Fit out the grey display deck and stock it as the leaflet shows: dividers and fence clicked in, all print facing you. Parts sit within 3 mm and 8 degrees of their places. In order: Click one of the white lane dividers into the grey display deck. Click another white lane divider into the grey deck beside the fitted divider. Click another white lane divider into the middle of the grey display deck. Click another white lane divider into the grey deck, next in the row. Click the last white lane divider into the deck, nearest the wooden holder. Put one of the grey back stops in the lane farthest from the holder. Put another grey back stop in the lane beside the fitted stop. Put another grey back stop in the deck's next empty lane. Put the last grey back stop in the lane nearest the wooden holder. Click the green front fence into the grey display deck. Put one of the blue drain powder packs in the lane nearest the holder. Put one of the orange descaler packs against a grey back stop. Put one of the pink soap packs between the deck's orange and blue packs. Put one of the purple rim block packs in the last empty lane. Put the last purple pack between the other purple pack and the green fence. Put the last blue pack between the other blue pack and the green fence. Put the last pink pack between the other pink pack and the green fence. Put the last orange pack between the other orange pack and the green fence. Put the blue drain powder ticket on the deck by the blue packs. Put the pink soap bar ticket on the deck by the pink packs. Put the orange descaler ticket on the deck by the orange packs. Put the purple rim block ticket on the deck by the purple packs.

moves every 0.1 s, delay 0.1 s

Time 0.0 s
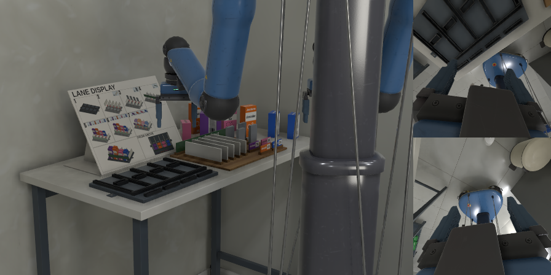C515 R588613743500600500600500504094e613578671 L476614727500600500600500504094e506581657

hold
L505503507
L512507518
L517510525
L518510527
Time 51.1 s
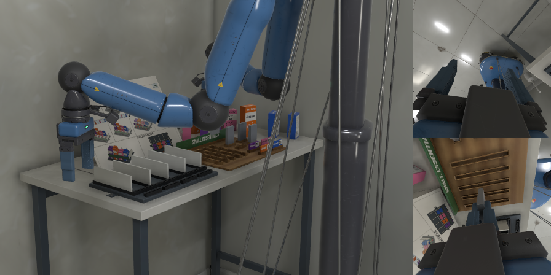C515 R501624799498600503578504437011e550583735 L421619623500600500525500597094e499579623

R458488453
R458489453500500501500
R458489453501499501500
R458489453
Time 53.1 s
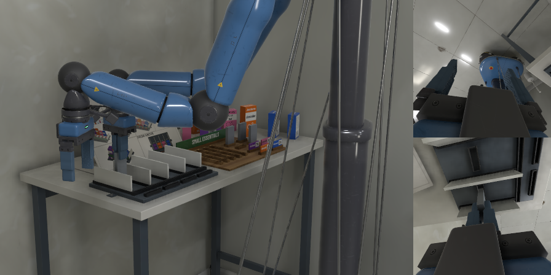C515 R433638721500600501578500438011e513573725 L421619623500600500525500597094e499579623

hold
hold
R500505501
R500510501
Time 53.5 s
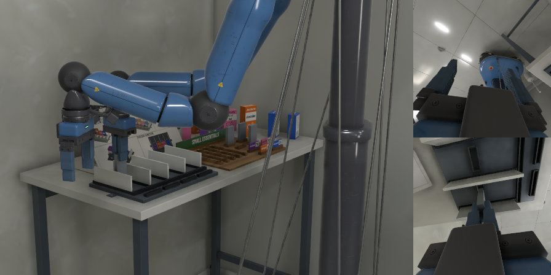C515 R433639721500600501578501438011e513573725 L421619623500600500525500597094e499579623

R500513501
R500513500
R500510500
R501506500
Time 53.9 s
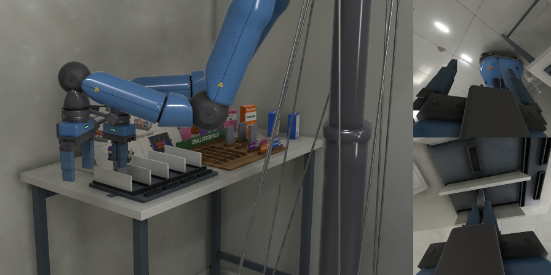C515 R433645722500600501578500438011e512572726 L421619623500600500525500597094e499579623

hold
R501502500
hold
hold
R500502500500500499514
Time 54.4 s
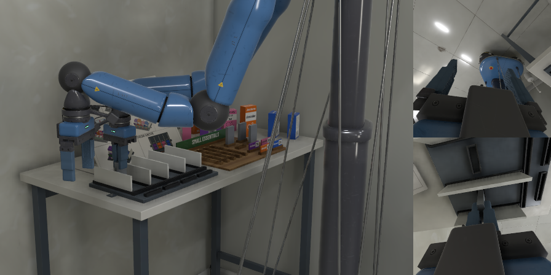C515 R433645722500600501578501438011e512572726 L422619623500600500525500597094e499579623

hold
hold
R501502500
hold
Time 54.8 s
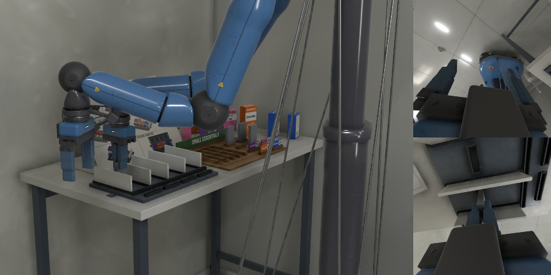C515 R433645722500600501578500438015e511572726 L422619623500600500525500597094e499579623

hold
R500493500
R500480500
R502474501
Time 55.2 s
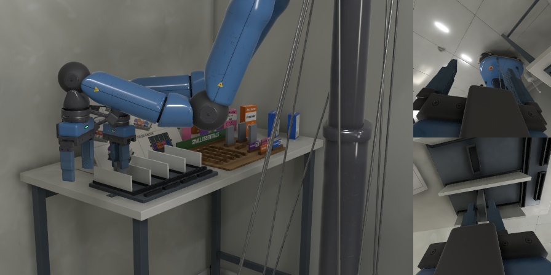C515 R433643722500600501578500438025e511572726 L421619623500600500525500597094e499579623

R506476504
R511481510
R518488518
R528496527
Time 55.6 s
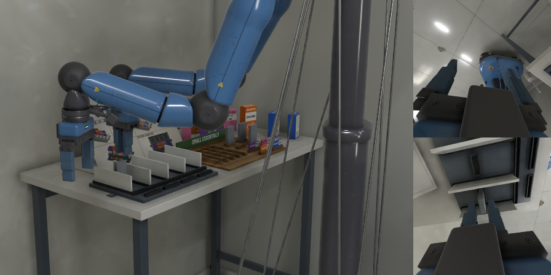C515 R436633725500600501578500438025e515574726 L421619623500600500525500597094e499579623

R537501535
R542503539
R543504540
R544506540
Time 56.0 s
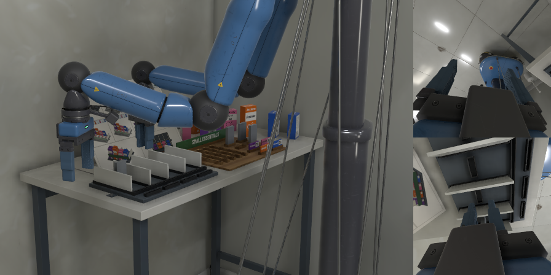C515 R455634743500600500578500438025e534581731 L421619623500600500525500597094e499579623

R543507540
R542507540
R543507540
R543507540
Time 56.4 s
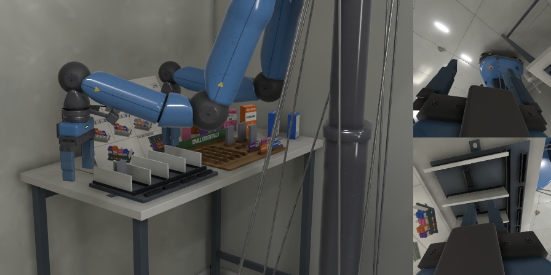C515 R474637761500600500578500438025e548583731 L421619623500600500525500597094e499579623

R541506539
R536505534
R527504526
R516503516
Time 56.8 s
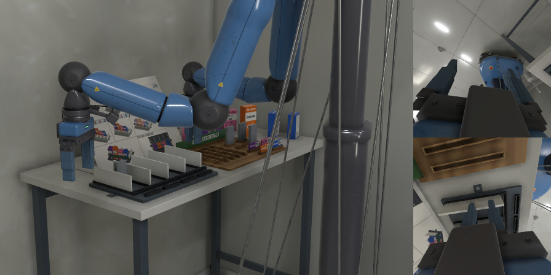C515 R489639775500600500578500438025e554584729 L422619623500600500525500597094e499579623

R506502507
hold
hold
hold
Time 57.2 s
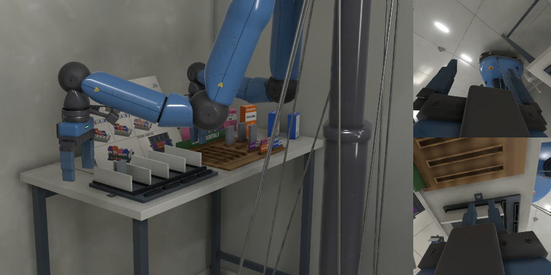C515 R491640778500600500578500438025e555584729 L421619623500600500525500597094e499579623

B500497500
B501488500
B501476500
B502465500
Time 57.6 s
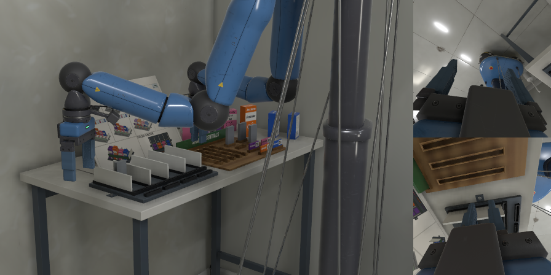C515 R492639781501600501578500438025e556584734 L422619626500600501525499597094e500579629

B502456499
B503450499
B503448499
B503450499
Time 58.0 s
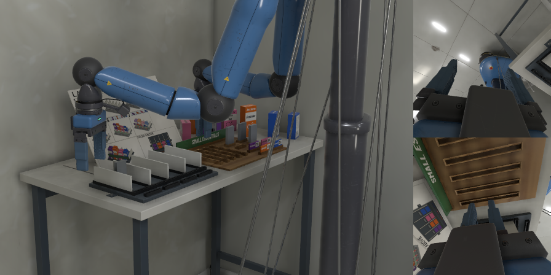C515 R496640801500600501578500438025e559584749 L426618647500600500525500597094e503579644

B502455500
B501463500
B501473500
B501485499
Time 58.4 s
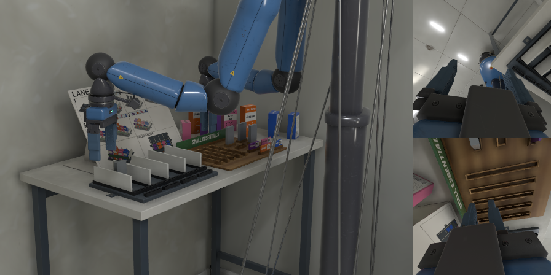C515 R501640820500600500578500437025e563584769 L430618666500600500525501597094e508579664

hold
R499498497
hold
hold
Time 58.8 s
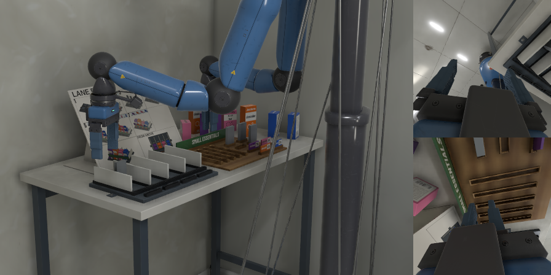C515 R501639822500600501578500437025e564584773 L430619667500600500526500597094e508579668

hold
hold
hold
hold
